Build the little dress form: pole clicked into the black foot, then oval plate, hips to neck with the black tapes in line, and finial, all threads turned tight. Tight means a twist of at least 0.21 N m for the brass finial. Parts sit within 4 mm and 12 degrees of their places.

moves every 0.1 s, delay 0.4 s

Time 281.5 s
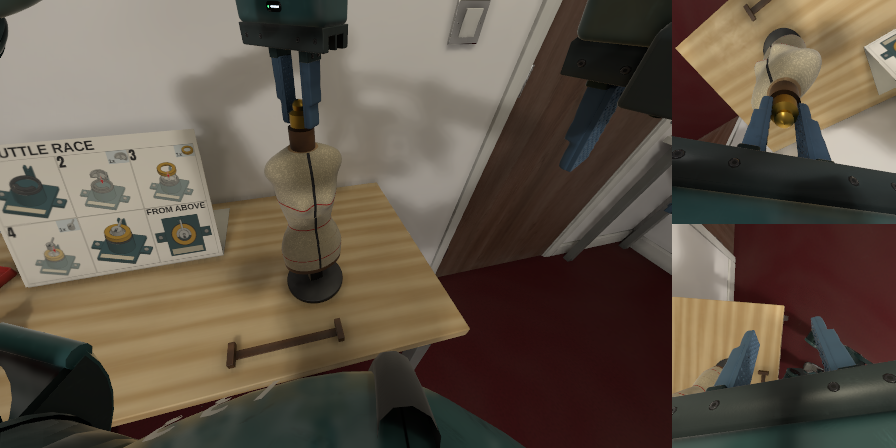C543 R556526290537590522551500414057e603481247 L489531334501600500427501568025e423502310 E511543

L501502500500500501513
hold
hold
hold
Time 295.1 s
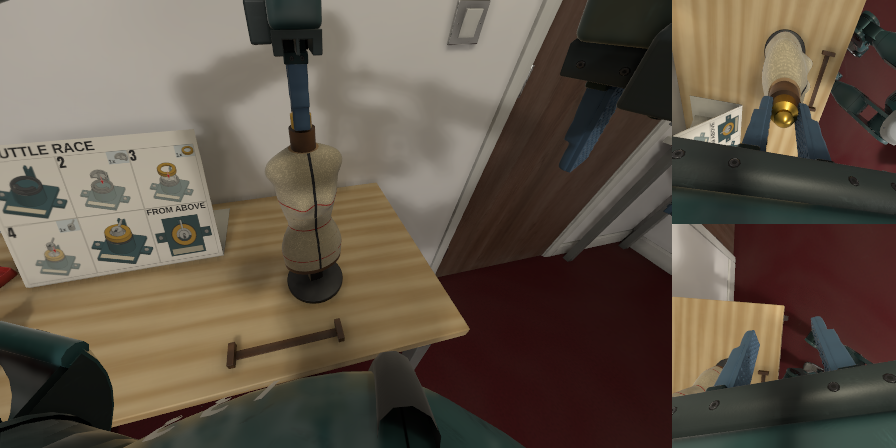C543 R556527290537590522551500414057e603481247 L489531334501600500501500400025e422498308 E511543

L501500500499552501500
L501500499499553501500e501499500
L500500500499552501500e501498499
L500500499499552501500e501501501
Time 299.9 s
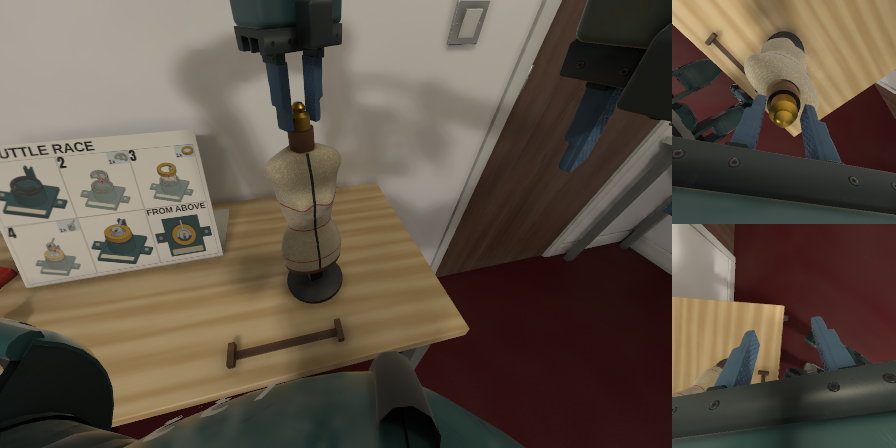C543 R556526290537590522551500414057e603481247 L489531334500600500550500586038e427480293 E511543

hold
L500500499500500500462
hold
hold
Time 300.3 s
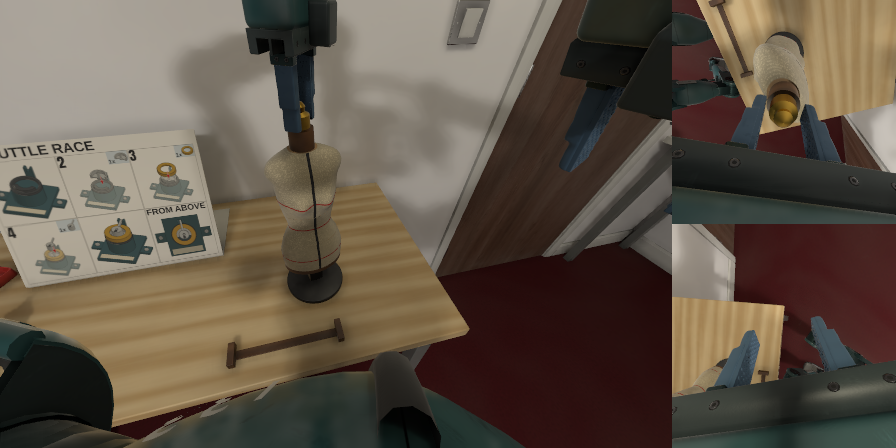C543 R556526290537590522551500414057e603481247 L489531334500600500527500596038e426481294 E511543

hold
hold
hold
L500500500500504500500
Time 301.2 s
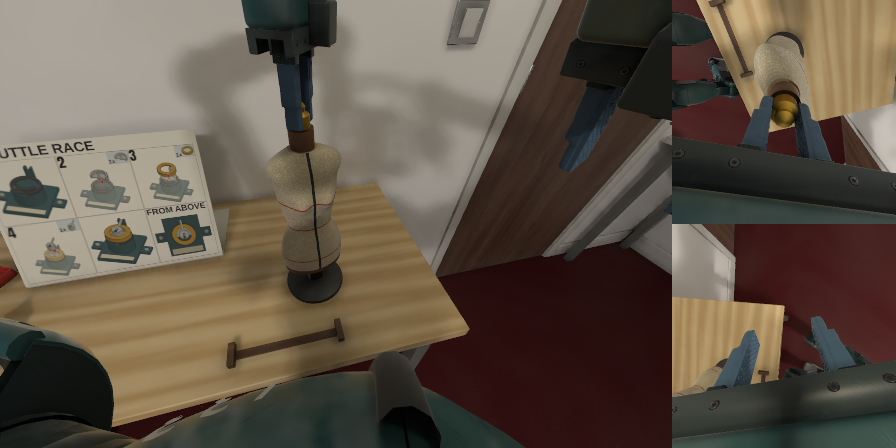C543 R556526290537590522551500414057e603481247 L489531334500600500533500595025e426482295 E511543

L501500500498553501500
L501500500498553501500e499510509
L500500500499553501500
L500500500499552501500
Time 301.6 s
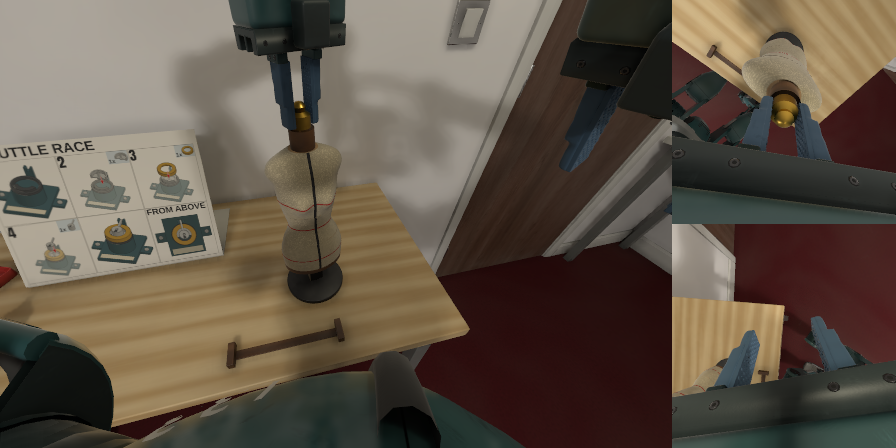C543 R556526290537590522551500414057e603481247 L489531334501600501588499548025e423487300 E511543

L500500500499553501500
L501500500499553501500
L501500499499553502500e502508507
L501500499499553502500
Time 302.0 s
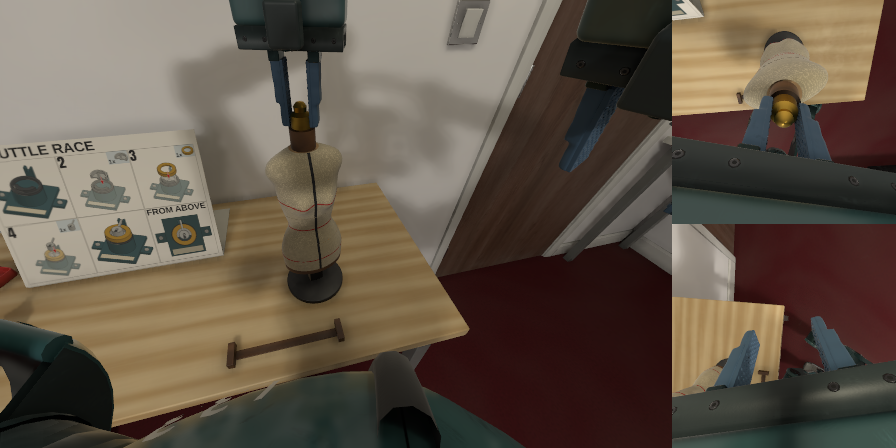C543 R556526290537590522551500414057e603481247 L489531334501600501596499472025e422493304 E511543

L501500500499553501500
L500500500499553501500e501502501
L500500500499552501500
L501500499499553501500e501497498
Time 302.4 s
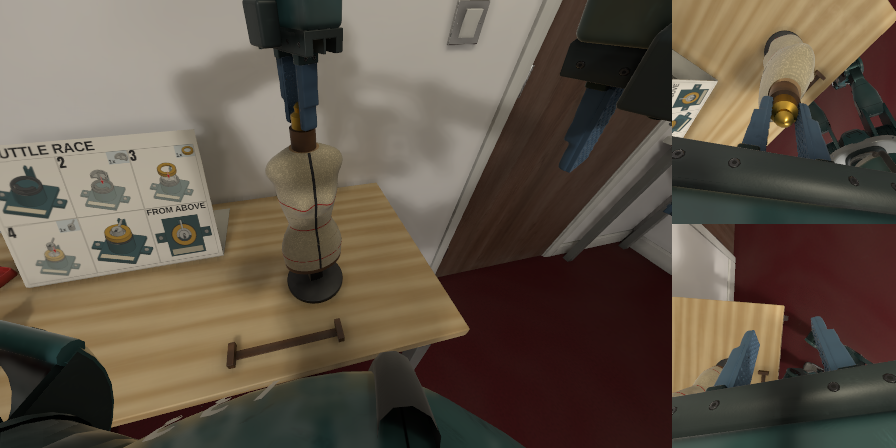C543 R556527290537590522551500414057e603481247 L489531334501600500548500412025e422497307 E511543

L501500500499553501500
L501500499499552501500e501499500
L500500500499552501500e501498499
L500500500499553501500e501500500
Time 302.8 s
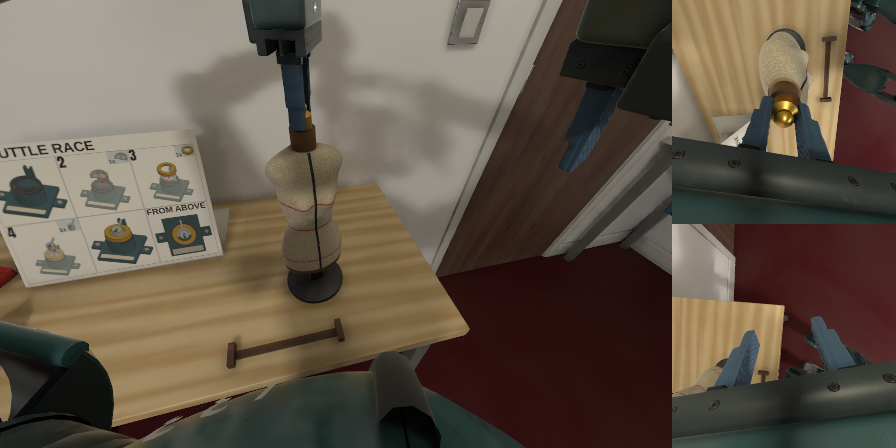C543 R556526290537590522551500414057e603481247 L489531334501600500471500404025e423498308 E511543

L500500500499553501500e501499500
L501500499499552501500
L501500499499553502500e502499500
L500500500499553502500e502499500
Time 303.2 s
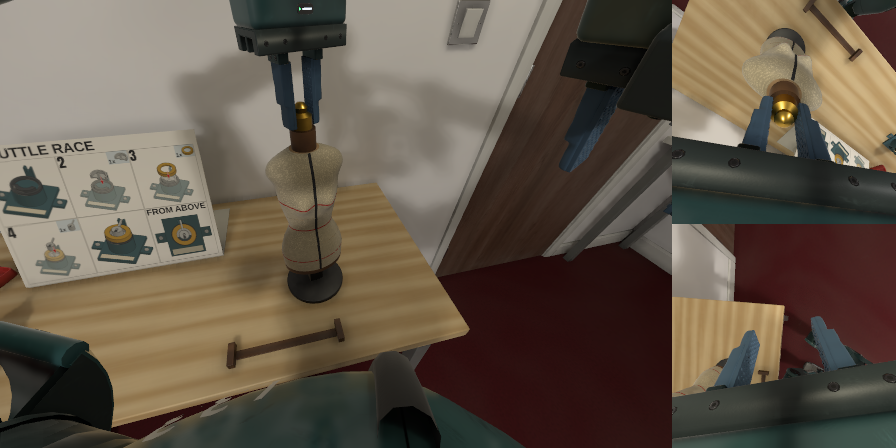C543 R556526290537590522551500414057e603481247 L489531334501600500412501452025e422498308 E511543

L500500500499552501500
L500500500499553501500
L501500499500549502500e503507505
L501500499500530501500
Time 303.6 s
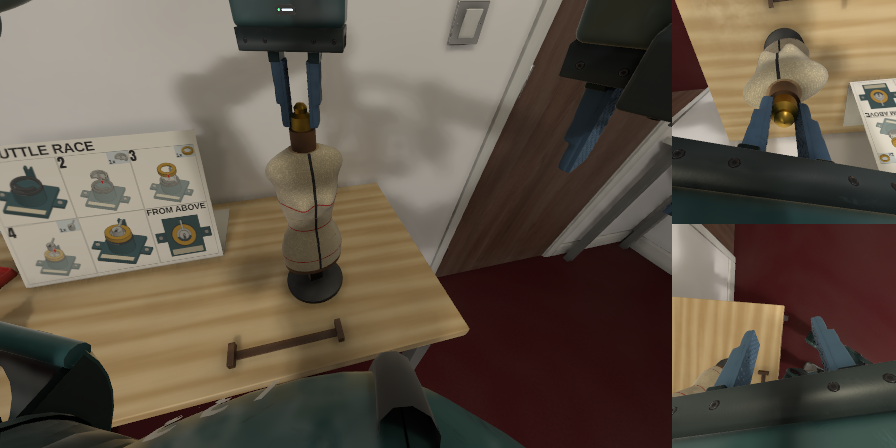C543 R556527290537590522551500414057e603481247 L489531334501600500404501529025e422498308 E511543

L501500500500512501500
L500500500
hold
L500500500500499501513
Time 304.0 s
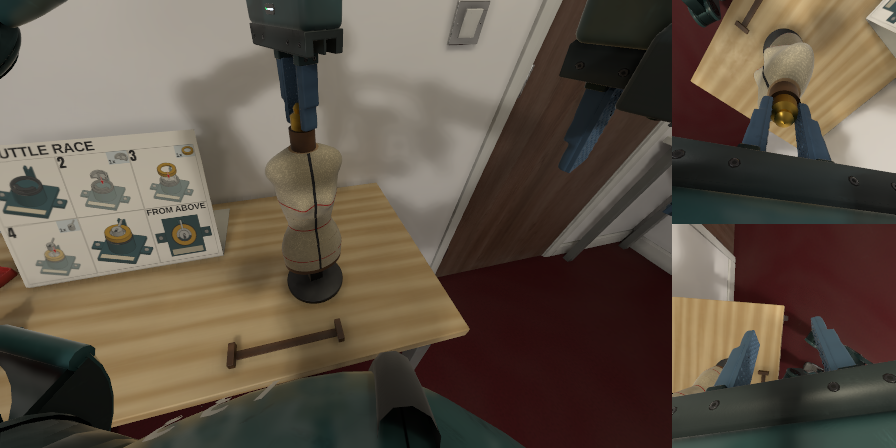C543 R556527290537590522551500414057e603481247 L489531334501600500447501585025e423502310 E511543

hold
hold
hold
L500500500500496500500
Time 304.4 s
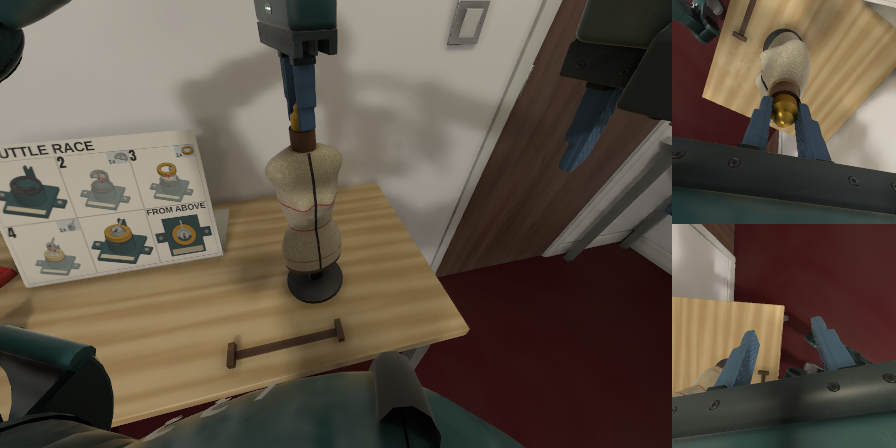C543 R556527290537590522551500414057e603481247 L489531334501600500451501587025e423502310 E511543

L500500500500477500500
L500500500501457500500e499491494
L500500500501447500500
L500500500501445500500
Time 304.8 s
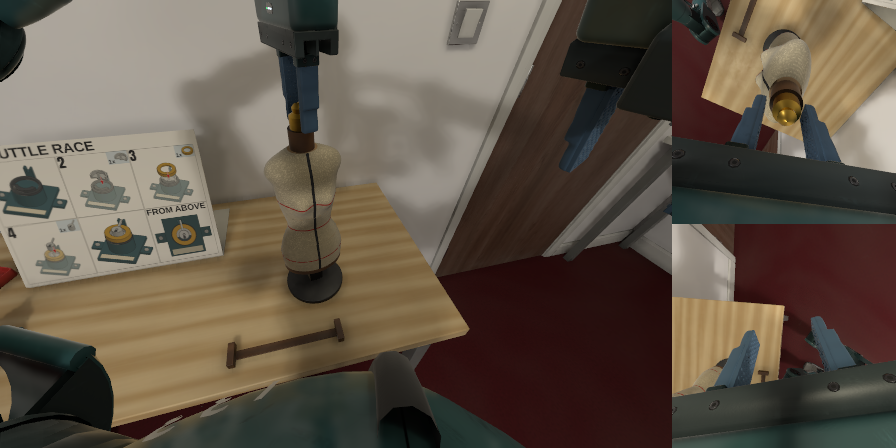C543 R556527290537590522551500414057e603481247 L489531334500600500450500587038e423502311 E511543

L499500500501444499500e499488491
L499500500501444499500
L499499500501444499500
L500500500501445500500e501488492
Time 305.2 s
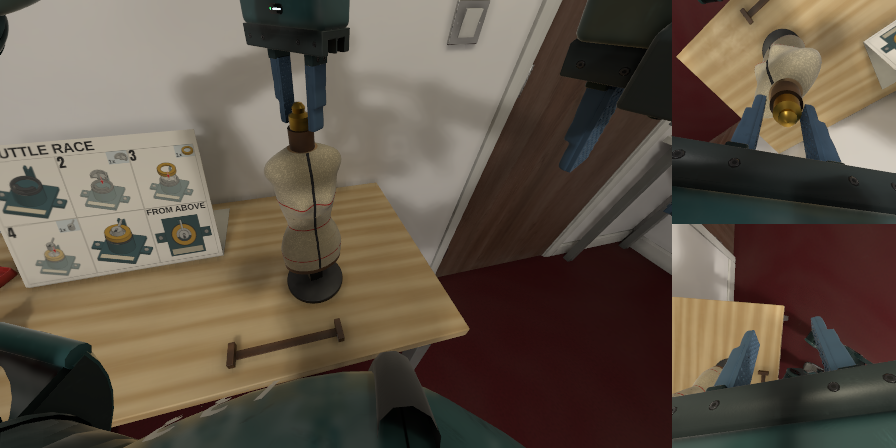C543 R556526290537590522551500414057e603481247 L489531334500600500409500541038e423498308 E511543

L500500500501445500500
L500500500501445499500e502487490
L500500500501444499500
L500500500501444500500
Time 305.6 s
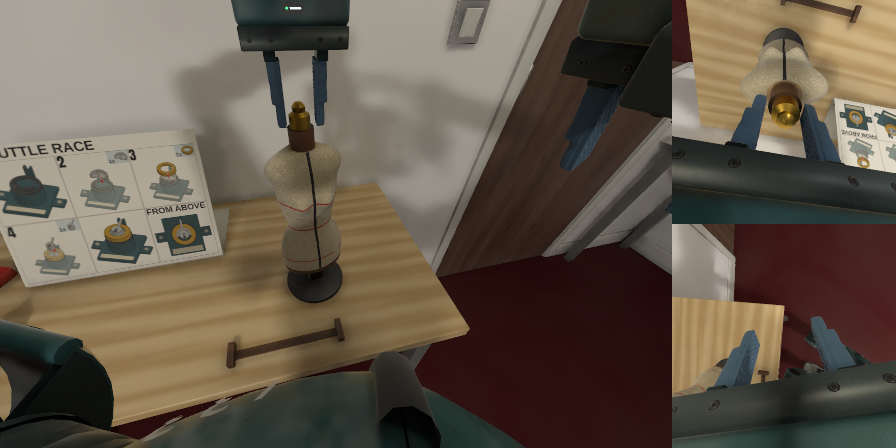C543 R556526290537590522551500414057e603480247 L489531334500600500408500460038e423493304 E511543

L500500500501445500500e504487489
L499500500501445499500
L499499500501445499500
L500500500501445500500e506487488
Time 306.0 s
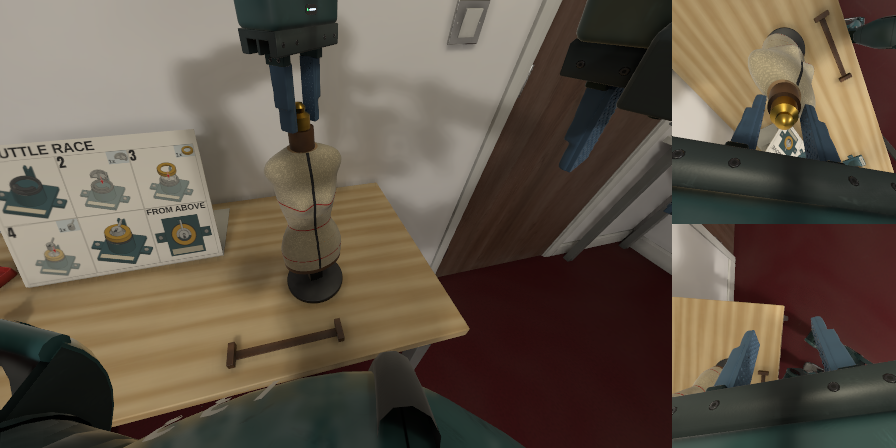C543 R556526290537590522551500414057e603481247 L489531334500600500468500405038e424488300 E511543

L500500501501444500500
L500500500501444499500e503493493
L500500500501445499500e500498498
L500500500501445500500e500500500
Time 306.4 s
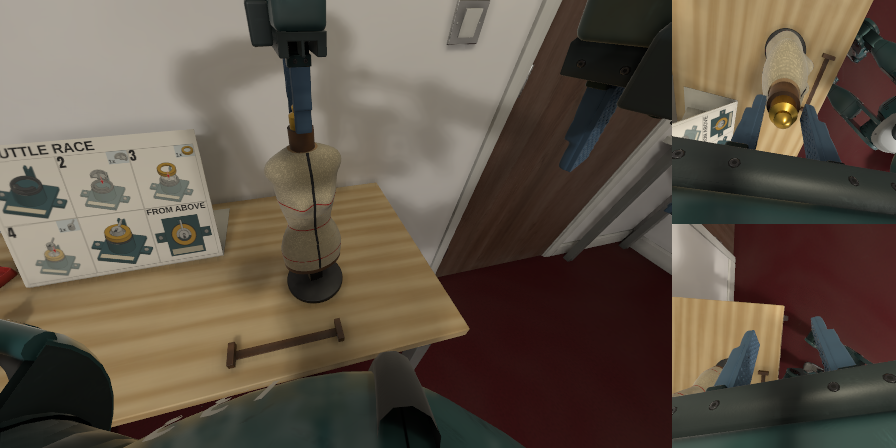C543 R556526290537590522551500414057e603481247 L489531334500600500547500412038e426482295 E511543

L500500500501445500500e501500500
L500500500501447500500e499502502
L500500500501458500500
L500500500500472500500
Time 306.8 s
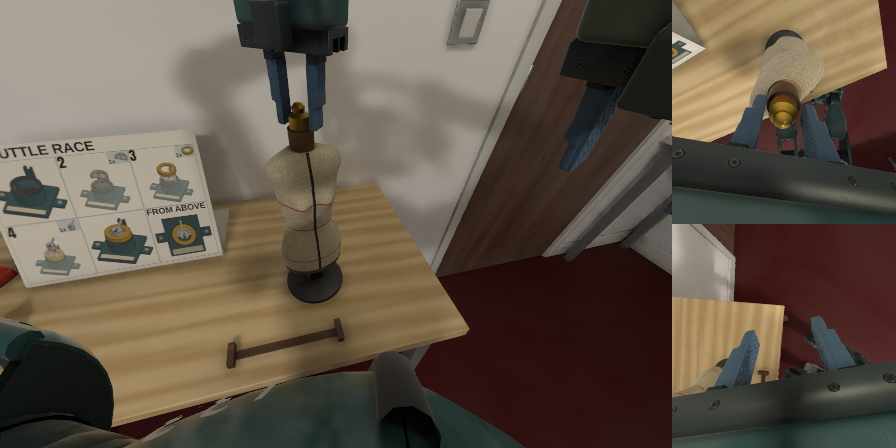C543 R556526290537590522551500414057e603481247 L489532334500600500597500476038e427480293 E511543

L500500500500486500500
hold
hold
L500500500500500500462
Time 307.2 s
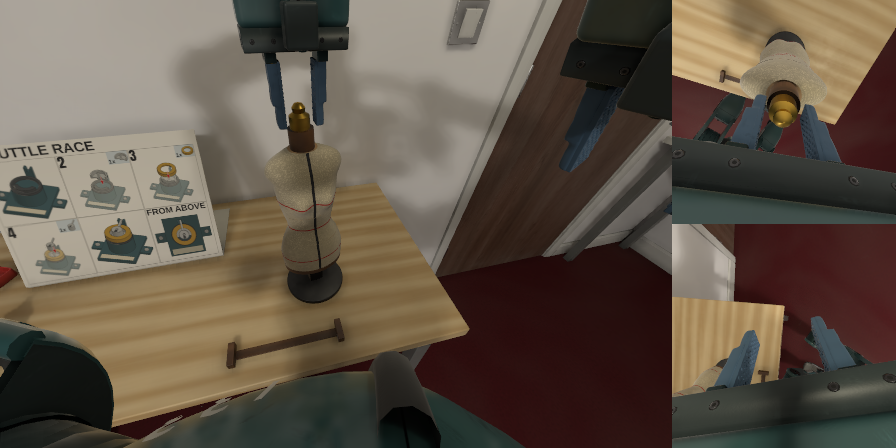C543 R556527290537590522551500414057e603481247 L489532334500600500591500543038e427480293 E511543

hold
hold
hold
hold
